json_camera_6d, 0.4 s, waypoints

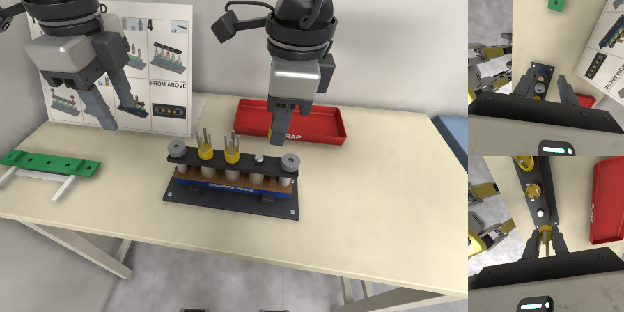R 68 -40 327, 0 65 76, 16 -75 64, 25. L -186 -73 340, 0 65 76, 16 -75 65, 48. Base. Head 1 49. Camera 1250, 0 -65 -76
{"right": {"position": [0.068, -0.040, 0.327], "rotation": [-0.987, -0.120, 0.105, 0.160, -0.750, 0.641], "gripper": 0.025}, "left": {"position": [-0.186, -0.073, 0.340], "rotation": [-0.988, -0.118, 0.103, 0.157, -0.747, 0.646], "gripper": 0.048}, "base": [0.000, 0.000, 0.000], "head": [0.014, 0.857]}

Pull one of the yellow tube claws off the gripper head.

{"right": {"position": [0.149, -0.001, 0.391], "rotation": [-0.987, -0.118, 0.106, 0.158, -0.749, 0.644], "gripper": 0.000}, "left": {"position": [-0.082, -0.060, 0.329], "rotation": [-0.988, -0.118, 0.104, 0.157, -0.747, 0.646], "gripper": 0.048}, "base": [0.000, 0.000, 0.000], "head": [0.014, 0.857]}
